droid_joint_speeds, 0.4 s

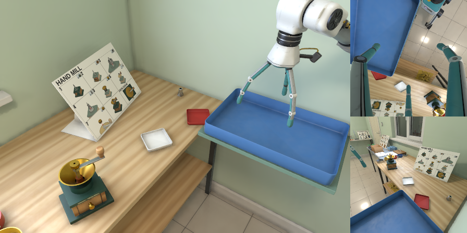R joints 105 19 -67 91 99 -115 -14, 603 -18 307, 0 0 -100, 0 100 0, 175, tips 0 -96 200, 83 48 200, -83 48 200. Torso joints 255. Base. Camera 360 684 788, 54 -58 -61, -73 -68 0

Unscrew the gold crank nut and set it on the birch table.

[0.00, 0.00, 0.00, 0.00, 0.00, 0.00, 0.00, 0.00, 0.000, 0.000, 0.000, 0.000, 0.000, 0.000, 0.000, 0.000, 0.000, 0.000, 0.183, 0.111, -0.003]
